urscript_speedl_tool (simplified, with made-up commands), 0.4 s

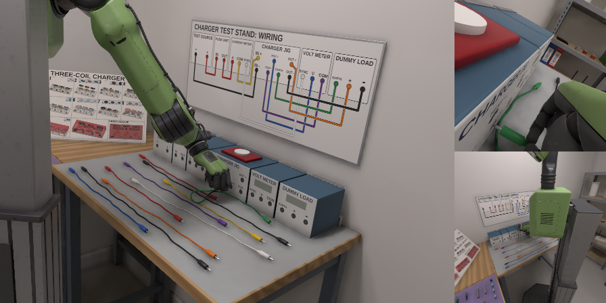R 33 511 1156, 21 98 -1, 70 -16 -70, 0, tips 17 36 105, 19 50 108, 7 45 63, -10 43 56. Base. Camera 536, 3 31 95, 99 -11 0

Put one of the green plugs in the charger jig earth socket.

speedl(in_tool([0.031, 0.001, 0.006, 0.02, 0.04, 0.01]), a=5)
rq_move(254)
set_thumb([0.000, 0.000, 0.000])
set_index([0.000, 0.000, 0.000])
set_middle([0.000, 0.000, 0.000])
set_ring([0.000, 0.000, 0.000])
set_base([0.000, 0.000, 0.000])
